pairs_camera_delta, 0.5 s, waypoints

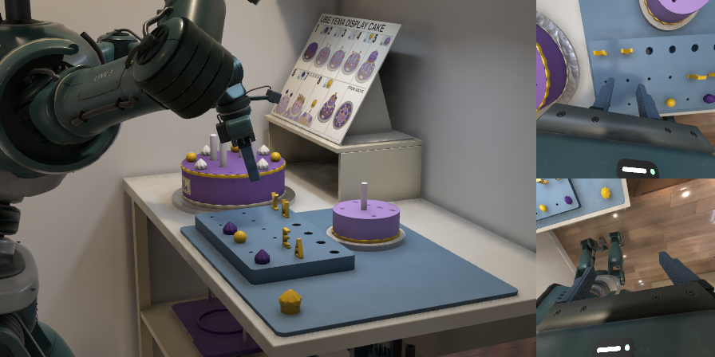R -101 -117 1161, 1 97 25, 36 23 -90, 110. L -30 -13 1705, 27 92 28, 9 27 -96, 39. Base. Camera 557, -1 -97 -26

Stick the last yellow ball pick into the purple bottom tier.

R: position x=+0 y=+0 z=+0 | L: position x=-22 y=+82 z=-120 rotation rx=-0.2 ry=+9.7 rz=+2.9
